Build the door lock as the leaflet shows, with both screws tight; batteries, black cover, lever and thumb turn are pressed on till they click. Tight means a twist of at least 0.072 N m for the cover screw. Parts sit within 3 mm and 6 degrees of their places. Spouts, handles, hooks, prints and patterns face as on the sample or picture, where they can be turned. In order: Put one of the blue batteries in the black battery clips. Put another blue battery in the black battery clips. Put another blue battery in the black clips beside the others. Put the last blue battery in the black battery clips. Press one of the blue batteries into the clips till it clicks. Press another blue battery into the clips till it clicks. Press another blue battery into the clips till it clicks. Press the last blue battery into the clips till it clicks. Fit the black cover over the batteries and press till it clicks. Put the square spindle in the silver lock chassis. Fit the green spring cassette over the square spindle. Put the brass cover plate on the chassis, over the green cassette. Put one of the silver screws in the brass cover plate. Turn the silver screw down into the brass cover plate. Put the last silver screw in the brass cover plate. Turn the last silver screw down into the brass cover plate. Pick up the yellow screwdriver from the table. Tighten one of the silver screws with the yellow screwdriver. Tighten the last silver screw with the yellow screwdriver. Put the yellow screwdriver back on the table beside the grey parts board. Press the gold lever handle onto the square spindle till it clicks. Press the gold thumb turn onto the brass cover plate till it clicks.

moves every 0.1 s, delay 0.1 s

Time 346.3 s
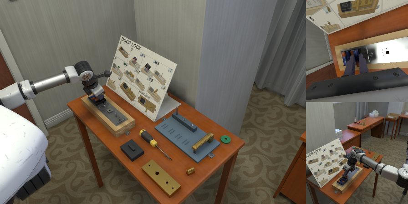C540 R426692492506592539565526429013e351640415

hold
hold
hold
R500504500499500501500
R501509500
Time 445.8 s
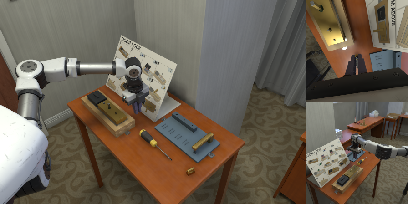C540 R475687457500600500572500569007e390618432

R461506505500461500500e469496489
R465508504500465500500e471497489
R474507503500473500500
R482505503500482501500
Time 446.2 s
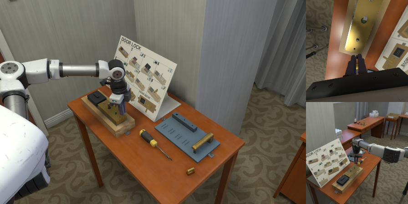C540 R459690459500600500525500597007e376615427

R491503502500491501500
R497501500500497500500
hold
hold
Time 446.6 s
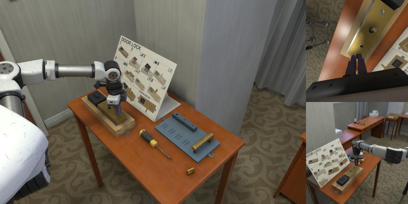C540 R455691459500600500513500599007e373615425

R501504500500496500500
R501509501500492500500
R501510501500494500500
R500508500
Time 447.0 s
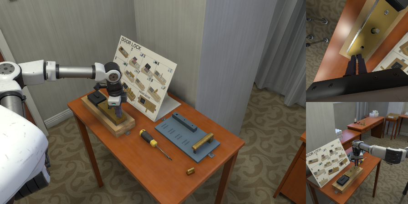C540 R456693459500600500506500600007e373615425

R500505500
R500502500
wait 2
R500503500
R500504500499501500500
R500504500499505500500
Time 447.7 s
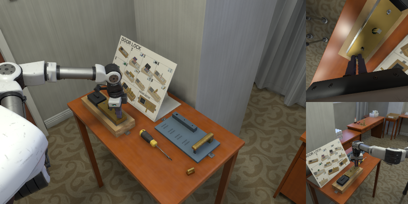C540 R456694459500600501505499600007e373616426

R500504500500512500500
R500504500500528500500
R500504500500544500500
R500504500500552500500
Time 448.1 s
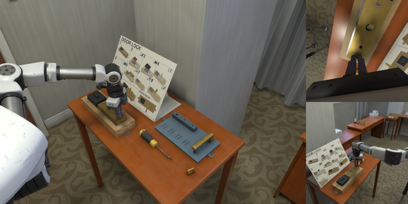C540 R456694459500600500534500594007e373617426

R500504500500553500500
R500504500500553500500
R500504500499554500500
R500504500499554500500
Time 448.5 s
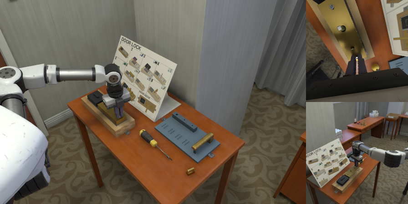C540 R456694459500600501591500542007e372620427

R500504500500554500500
R500504500500554499500
R500504500500554500500
R500504500500553500500
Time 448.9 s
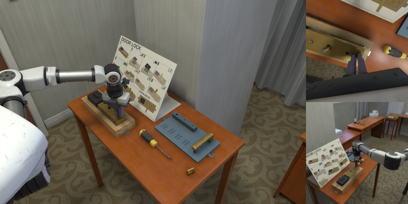C540 R455694459500600500594500465007e371624427

R501504500500553500500
R501504500500554500500
R501504500500554500500
R501504500499554500500
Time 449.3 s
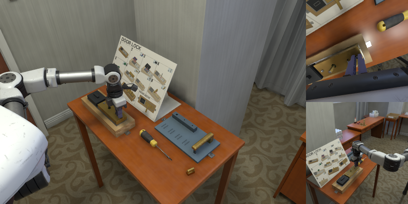C540 R456694459500600501541501409007e371626427

R501504500499554500500
R501504500500554500500
R500504500500553500500
R500504500500553500500
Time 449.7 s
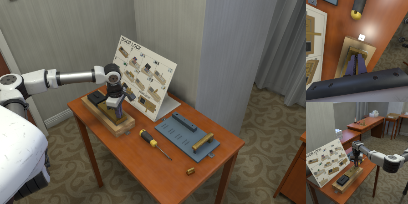C540 R456694459500600501464501407007e371629427

R501504499499554500500
R501504499499554500500
R501504499500554500500
R500504500500554500500
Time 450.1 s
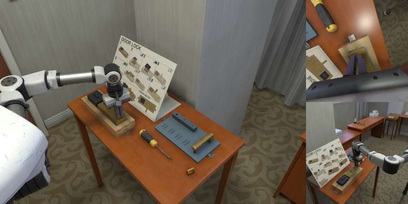C540 R456694459500600500408500460007e370631428

R500504500499554500500
R501501501500553500500
R501501501500553500500
R501501501500553499500
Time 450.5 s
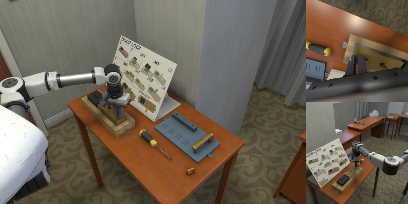C540 R455695459500600500407500537008e370633428

R501500501500549499500
R501498501501531500500
R501495501501512500500
hold
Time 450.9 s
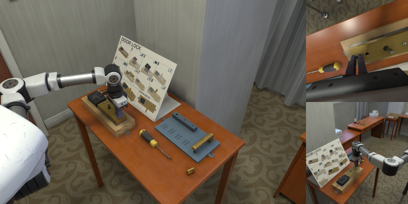C540 R456695459500600500442500581008e370634428

hold
R500498501500499499510
R501500501500498499507
R501500501501495500500
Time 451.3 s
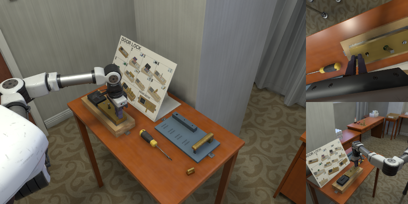C540 R456695459500600499442501581008e370634428

R501501501501489500500
R500501500500472500500e500501500
R499500500500456500500
R500499500500449500500
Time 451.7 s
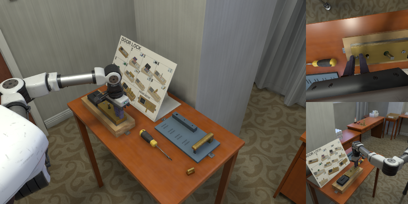C540 R456695459500600500420500560015e370634428

R500500500500448500500
R500500500500448500500
R500500500500448500500e500500500
R500500500500447500500
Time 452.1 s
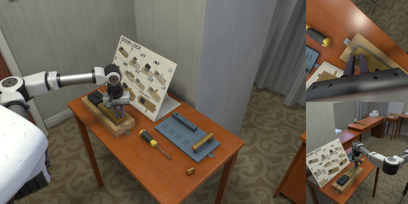C540 R456695459500600500401500487015e370632428

R501500500500447500500
R500500500500448499500
R500500500500448499500
R499500500499447500500
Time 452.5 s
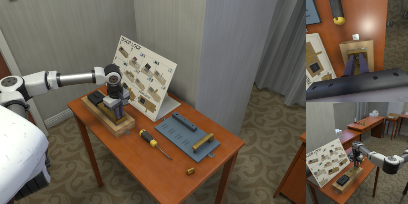C540 R456695459501600500439501420015e370631428

R500500500499448500500
R500500500500448500500
R500500500500448500500e501497500
R500500500500447500500
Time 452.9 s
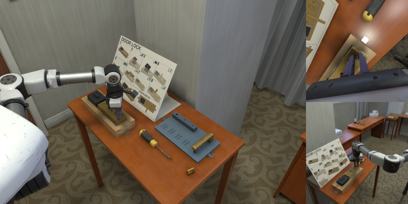C540 R456695459500600500514500401015e370628427

R500500500500447500500
R500500500500448500500
R500500499500448500500
R500500500500448500500e502496500
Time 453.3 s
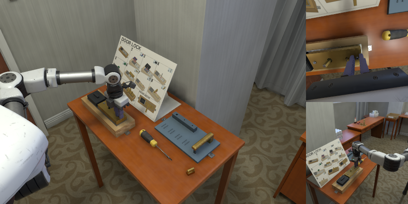C540 R456695459501600500580500440015e371626427

R500500500500448500500
R500500500499447500500
R500500500499447500500
R500500500500448500500
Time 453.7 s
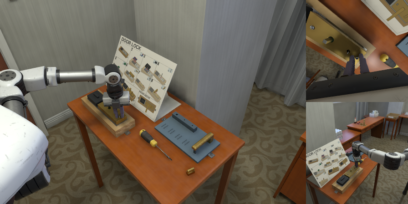C540 R456695459500600500599500514015e371624427

R500500500500448500500
R500500500500447500500e503495500
R500500500500447501500
R500501500500448501500
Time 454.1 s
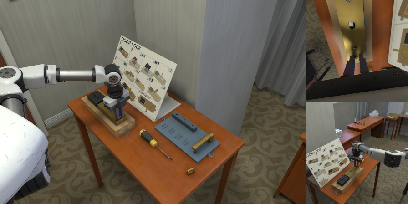C540 R456695459500600500560500580015e372620426

R499500500500451500500
R499499500500469500500
R500500500
hold
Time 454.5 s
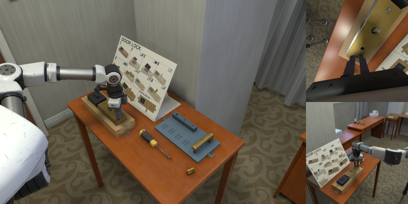C540 R455695459500600500508500600015e373617426

hold
R500500500500501500485
R500499500
R500499500500505499500
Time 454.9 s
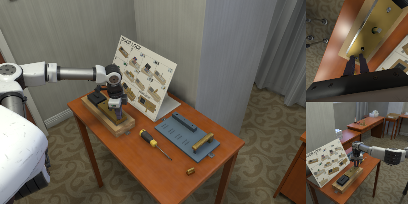C540 R456695459500600500508500600014e373617426

R500500501500512499500
R500500501500528500500
R500499501500543500500
R500499501500551500500
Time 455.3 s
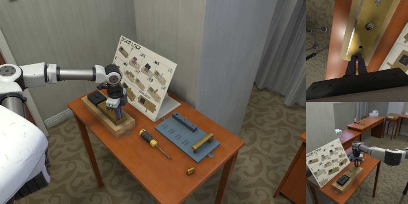C540 R456695459500600500537500593008e373618426

R500499501501553500500
R500499501501553499500
R500499501500553499500
R500499501500552500500
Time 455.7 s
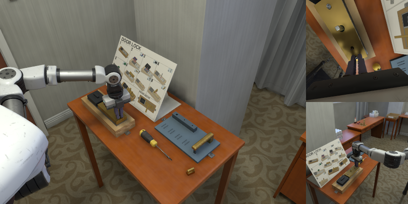C540 R456695459500600500592500539008e372621427

R500499501501552500500
R501499501501553499500
R501499501500553499500
R501499501500553499500
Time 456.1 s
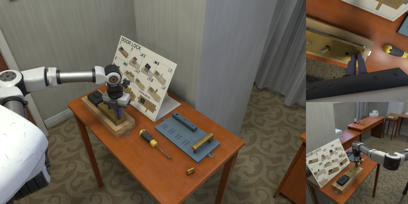C540 R455695459500600500593500463008e371625427

R501499501501553499500
R501499501501552499500
R501499501500552499500
R501499501500553500500
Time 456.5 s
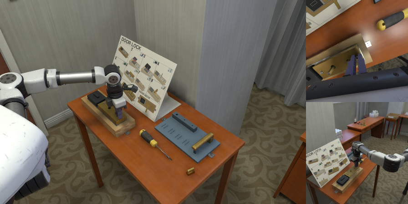C540 R455695459500600500539500408008e371627427

R501499501501553500500
R501499501500553499500
R501499501500553499500
R501499501501552499500
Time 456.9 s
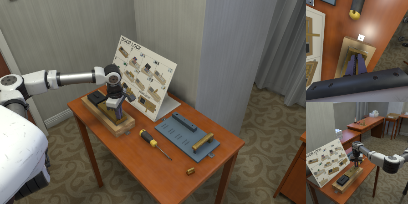C540 R455695459500600499462500407008e370629428

R501499501501552499500
R501499501500553500500
R501499501500553500500
R501499501501553499500
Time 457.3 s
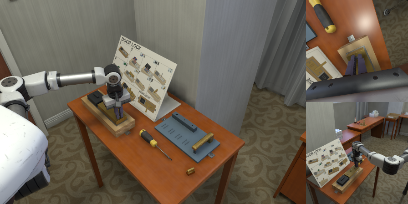C540 R455696459500600499408500461008e370631428

R501499501501553499500
R501499501500552500500
R501499501500552500500
R501498501501553499500
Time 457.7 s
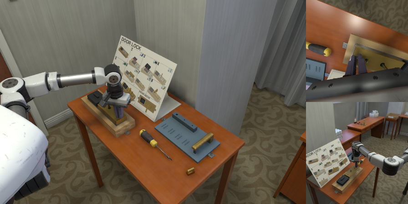C540 R455696459500600499407500537008e370633428

R501498501501549499500
R501498501501531500500
hold
hold
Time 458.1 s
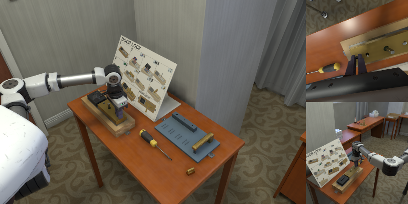C540 R456696459500600500442500582008e370634428

hold
R501498501500500499510
R501498501500498499507
R501498501501494500500
R501498501501488500500
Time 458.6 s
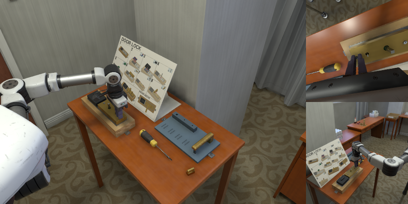C540 R456696459500600499442501581008e370634428

R500499500500473500500e500501500
R499500500500457500500
R500501500500449500500
R500500500500447500500
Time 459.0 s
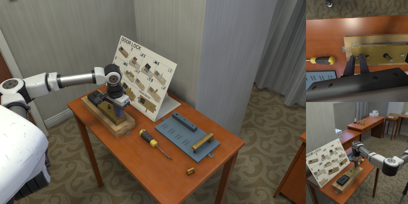C540 R456695459500600500415500553015e370634428

R500500500500447500500
R500500500500448500500
R500500499499448500500e500500500
R500500500500448500500
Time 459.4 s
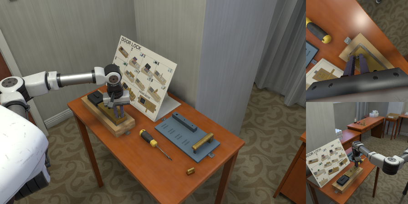C540 R456695459500600500403500477015e370632428

R500500500500448500500
R500500500500448500500
R500500500500447500500
R500500500500447500500
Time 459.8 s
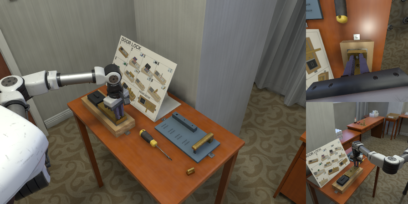C540 R456695459500600500447500415015e370630428

R500500500500448500500e500499500
R500500500500448500500
R500500500500448500500
R500500500500448500500
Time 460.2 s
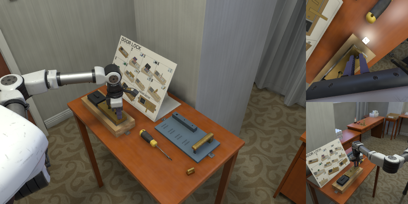C540 R456695459500600500523500403015e371629428

R500500500500447500500
R500500500500447500500
R500500500500448500500
R500500500500448500500
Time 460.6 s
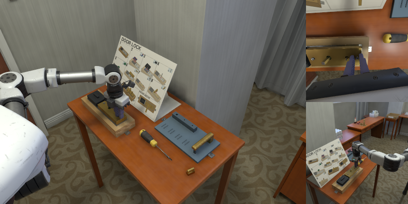C540 R456695459500600500585500448015e371626427

R500500500500448500500e500495499
R500500500500448500500
R500500500500447500500
R500500500500447500500
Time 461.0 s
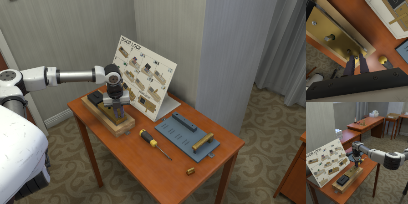C540 R456695459500600500597499523015e371623427

R500500500500448500500
R500500500499448500500e501494499
R500500500499448500500
R500500500500451501500
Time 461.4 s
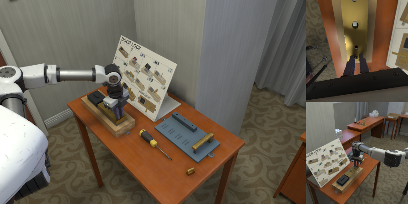C540 R456695459500600500552500585015e372620426

R500500500500469501500
R500500500500489500500
hold
hold
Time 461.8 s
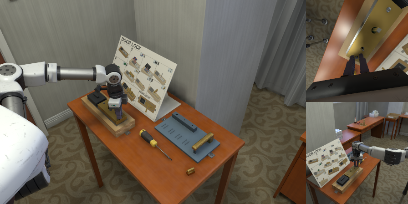C540 R456695459500600500508500600015e373617426

R499500500500501500485
R499500499500502500500
R499500499500505500500
R500500500500511500500
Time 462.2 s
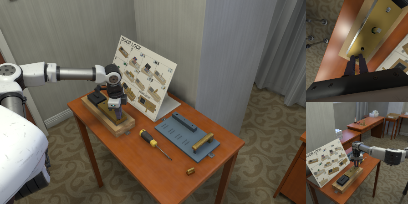C540 R455695459500600500510500599008e373617426

R500500501500528500500
R500500501500544500500
R500500500500551500500
R500499500500552500500e495512501
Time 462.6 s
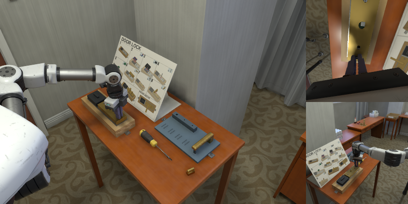C540 R455695459500600500555500583007e372619426

R500499500500552499500
R500499500500552499500
R500499500500552500500
R500499500501552500500
